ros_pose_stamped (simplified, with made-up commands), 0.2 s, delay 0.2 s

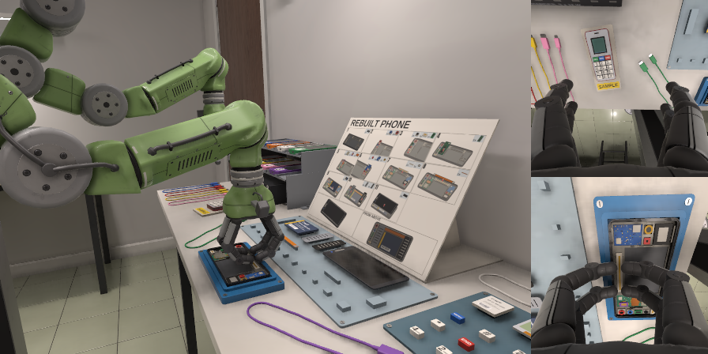R 392 -103 20, 0 0 -100, -100 -1 0, 4, tips 18 -10 130, 18 10 130, -18 9 131, -18 -11 130. L 432 289 173, 0 0 -100, 0 -100 0, 126, tips 18 74 147, 18 -74 147, -18 -74 147, -18 74 147. Base. Camera 207 -693 303, 34 92 -19, 93 -36 -5
right_pose: {position: {x: 0.3921, y: -0.1025, z: 0.0199}, orientation: {x: -0.710, y: 0.704, z: 0.003, w: 0.000}}
right_gripper: {position: 0.0039}
right_thumb: {thumb_x: 0.0184, thumb_y: -0.0099, thumb_z: 0.1304}
right_index: {index_x: 0.0184, index_y: 0.0100, index_z: 0.1303}
right_middle: {middle_x: -0.0184, middle_y: 0.0094, middle_z: 0.1308}
right_ring: {ring_x: -0.0184, ring_y: -0.0106, ring_z: 0.1301}
left_pose: {position: {x: 0.4317, y: 0.2894, z: 0.1728}, orientation: {x: -1.000, y: 0.000, z: 0.000, w: 0.000}}
left_gripper: {position: 0.1261}
left_thumb: {thumb_x: 0.0184, thumb_y: 0.0740, thumb_z: 0.1466}
left_index: {index_x: 0.0184, index_y: -0.0741, index_z: 0.1465}
left_middle: {middle_x: -0.0184, middle_y: -0.0741, middle_z: 0.1465}
left_ring: {ring_x: -0.0184, ring_y: 0.0741, ring_z: 0.1465}
base: {forward: 0.0000, left: 0.0000, turn_left: 0.000}

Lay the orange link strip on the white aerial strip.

right_gripper: {position: 0.0087}
right_thumb: {thumb_x: 0.0184, thumb_y: -0.0122, thumb_z: 0.1305}
right_index: {index_x: 0.0184, index_y: 0.0126, index_z: 0.1304}
right_middle: {middle_x: -0.0184, middle_y: 0.0119, middle_z: 0.1309}
right_ring: {ring_x: -0.0184, ring_y: -0.0131, ring_z: 0.1302}
left_pose: {position: {x: 0.4316, y: 0.2893, z: 0.1729}, orientation: {x: -1.000, y: 0.000, z: 0.000, w: 0.000}}
base: {forward: 0.0001, left: 0.0000, turn_left: 0.000}
